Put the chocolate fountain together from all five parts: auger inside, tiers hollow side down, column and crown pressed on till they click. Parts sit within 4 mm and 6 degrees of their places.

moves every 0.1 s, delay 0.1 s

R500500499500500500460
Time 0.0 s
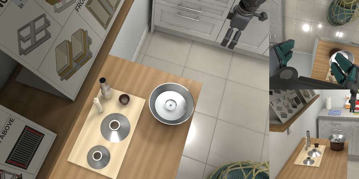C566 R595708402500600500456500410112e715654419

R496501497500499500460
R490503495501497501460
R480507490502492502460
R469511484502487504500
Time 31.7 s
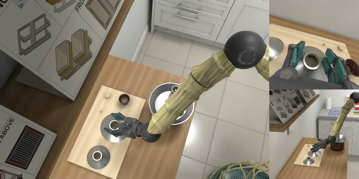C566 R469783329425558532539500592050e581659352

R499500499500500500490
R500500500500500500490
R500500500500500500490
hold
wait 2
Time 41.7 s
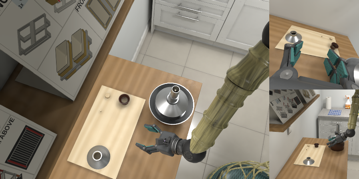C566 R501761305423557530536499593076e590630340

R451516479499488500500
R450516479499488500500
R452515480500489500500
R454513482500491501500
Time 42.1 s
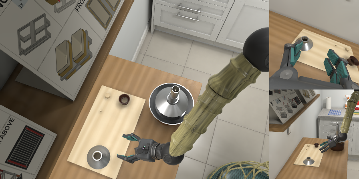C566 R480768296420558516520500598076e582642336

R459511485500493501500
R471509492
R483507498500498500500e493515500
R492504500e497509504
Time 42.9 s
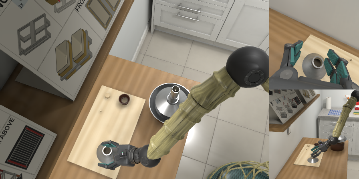C566 R463773290419557509511500599076e577651333

R505500503
R512499505500501500500
R521498509500503500500
R527497512500504500500
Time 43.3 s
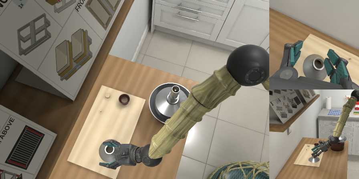C566 R467773292419557510512500599076e578649335

R527498512500504500500
R521499510500503500500
R509501506
R500503502
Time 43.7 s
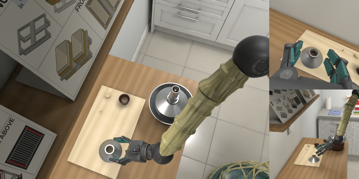C566 R477772297419557514517500599076e581645339

R497503500
hold
hold
hold
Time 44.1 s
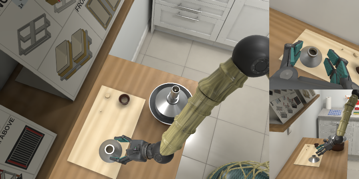C566 R476773297419557514517500598076e581646339

hold
R494504501
R488509502
R480517504
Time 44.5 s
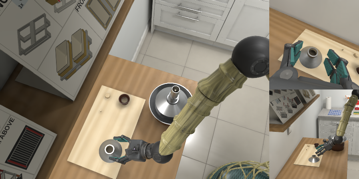C566 R473776297419557514517500599076e579648338

R474520505
R477517504
R484510503
R493504501
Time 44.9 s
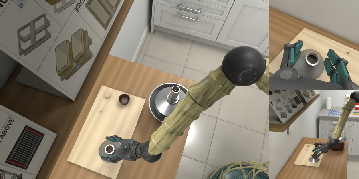C566 R464782299420558514517500598076e575657336

R498500500
R500500500
R500500500500500500460
R500500500500500500460
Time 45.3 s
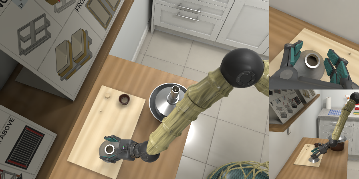C566 R464783299419557514517500598071e575657336

R500500500500500500460
R500500500500500500460
R500500500500500500490
R500500500500500500490
R500500500500500500490
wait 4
R501493500e502496503
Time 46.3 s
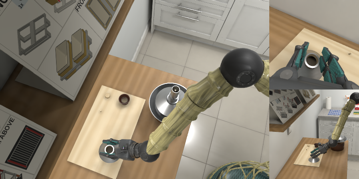C566 R464782299419557514517500598043e575657336

R501484500500501500500e505489503
R503470502500503500500e509475498
R506458504500504500500
R511451507500505500500
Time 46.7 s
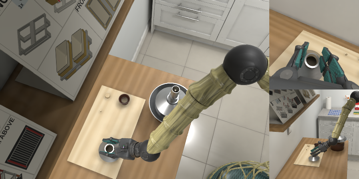C566 R465774300420557516520500598043e579648335

R515450510500507500500
R519452514500508500500e524456496
R522453517500508500500e526458499
R525455519500509500500e528459499
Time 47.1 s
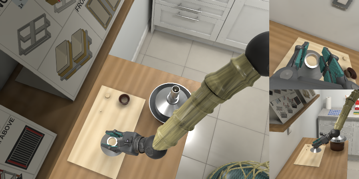C566 R473750306422557525531500595043e589629334

R528457520500510500500e529460498
R530459522500510500500e531462499
R531461524500511499500e532464500
R533464525500511499500e532467500
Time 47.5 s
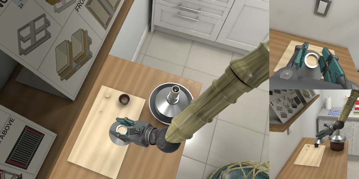C566 R484734314425557535542500591043e602612334

R534465525500511500500e533469501
R535467526500511500500e534471502
R536469526501510499500e534473503
R537472527500510499500e535475505
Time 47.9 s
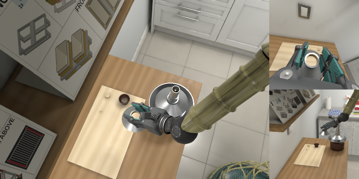C566 R499720325432557545556501583043e617599336

R539474529500510500500e536477506
R540478529500510500500e536480507
R542481530500509499500e536482508
R543486531500508499500e535484511
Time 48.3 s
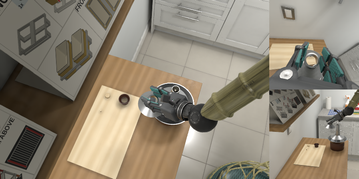C566 R519708339439557555567500574043e634590339

R542492531500508500500e532488513
R537503527501507500500e522495512
R529512521501505500500e511500511
R517516512
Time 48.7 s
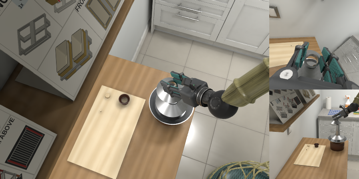C566 R533708349444557560573500568043e644588345

R506515504500501499500
R501509501500501499500
hold
R500499499
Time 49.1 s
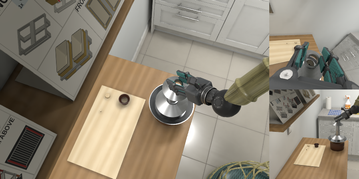C566 R536713351446557561575500567043e642589345

hold
R500501500
R500506500
R500511499
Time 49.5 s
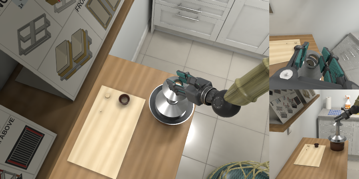C566 R536713351446557561575500567043e641589346

R500515499
R500516500
R500515500e488509506
R501515499
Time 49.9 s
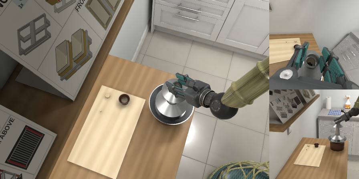C566 R536720351446557561575500567043e636592347

R501518500
R500520500
R500522499
R500522499e482514505
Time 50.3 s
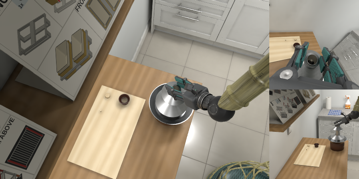C566 R536728351446557561575500567043e629597348

R500519500
R500515500
R500508499
hold
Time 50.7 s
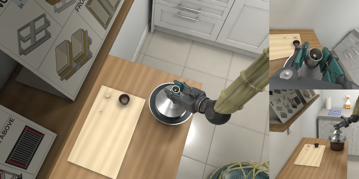C566 R536735351446557561575500567043e624601349

R501501500
hold
R500500500
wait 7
R500500500500500500529
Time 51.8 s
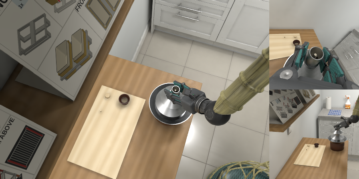C566 R536735351446557561575500567043e624601349

hold
hold
hold
hold
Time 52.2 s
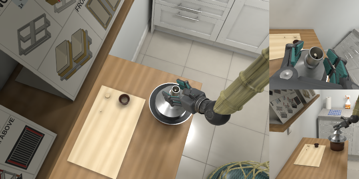C566 R536736351446557561575500567072e624601349

hold
R504496496
R508492491
R514485483
R515480475499499499500
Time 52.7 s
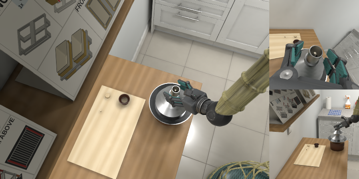C566 R540732347445557561575500567072e627597347

R506479467497498497500e518483487
R493480462495497495500e512487487
R476489464493495493500e500495489
R462499471493494493500e488505496
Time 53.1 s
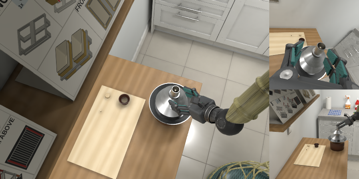C566 R539725334446563556572500569072e631592341

R454510483492494492500e479516507
R453518495491493491512e476523517
R454524506491492490500e475529526
R459528514491492490500e476534531
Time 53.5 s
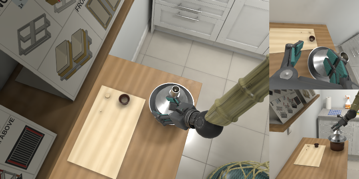C566 R518731329452577541564499577084e621601346

R461531519491492489500e477538536
R464532523491492489500e479543539
R467533526492492489500e480547541
R469533528493493490500e481551540
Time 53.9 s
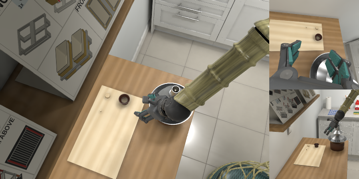C566 R502744338462589526555499584084e612619362

R471534529493493490500
R473535530494493490500
R474535531494494491500
R476534531495495492500
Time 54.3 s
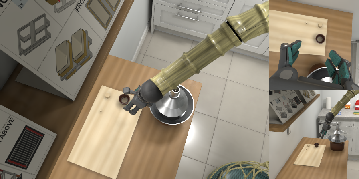C566 R492757349473595515547499588084e604641375

R481532528497496494500e487546515
R485527522498496496500
R491520513499498498500
R495512505
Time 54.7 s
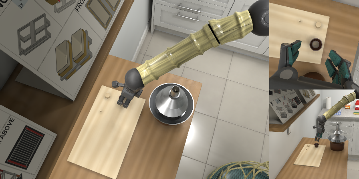C566 R484770361481598509542500591084e599658379

R499506500500500500500
hold
hold
hold
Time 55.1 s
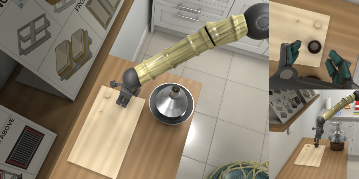C566 R484773361481598508542500591084e599659379

hold
hold
R500499500
R500499500
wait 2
R498507500
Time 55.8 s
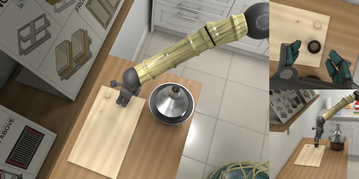C566 R484772361481598508542500591084e599659379

R497515501
R495526502
R493532503
R495530503
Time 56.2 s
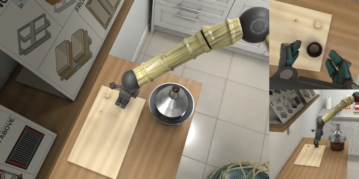C566 R481783362481598508542500591084e595666378

R497519502
R498508501
R500502499
hold
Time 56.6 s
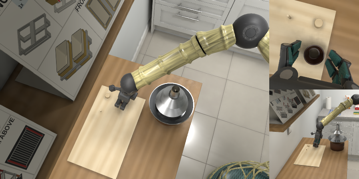C566 R480788363481598508542500591084e593669377

R500500499500500500460
R500499500500500500460
R500500500500500500460
R500500500500500500460e501502502
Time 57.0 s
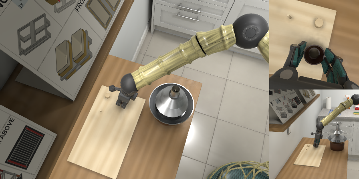C566 R480788363481598508542500591054e593669377

R500500500500500500490e501502502
R500500500501500500490e501501501
R500500500501500500490
hold
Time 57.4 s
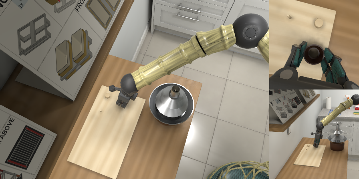C566 R480788363481598509542500591054e594670378

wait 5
R500501500
hold
hold
R500494500500500500500
R501485500
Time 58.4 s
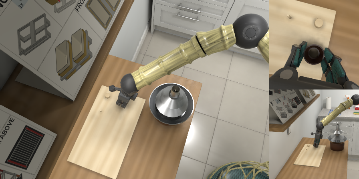C566 R480787363481598509542500591054e594670378

R503469499500502500500
R506456499500504500500
R511449498500505500500
R515448497500505500500e519465505
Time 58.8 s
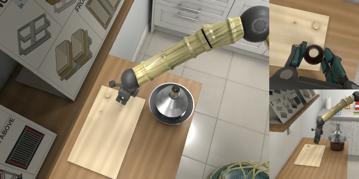C566 R483770363481598510546500589054e599657378

R518449496500506499500
R522450495499507499500
R525451494500507499500
R528451494500508499500e528463502
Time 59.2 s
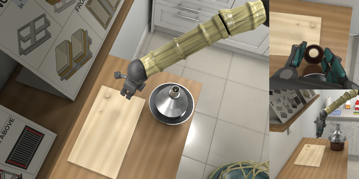C566 R492749361482598512555500584054e609640379

R531453493500508499500e529466503
R532456493500508499500
R534458493500508499500
R537459492499508499500
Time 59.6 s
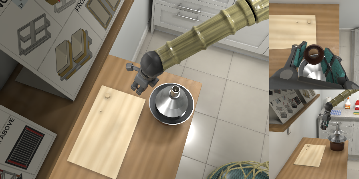C566 R506730358483598514564500577054e622625380

R540462490499507499500e537471503
R543465490500507499500e538473503
R545472490500506499500
R546480489500505499500
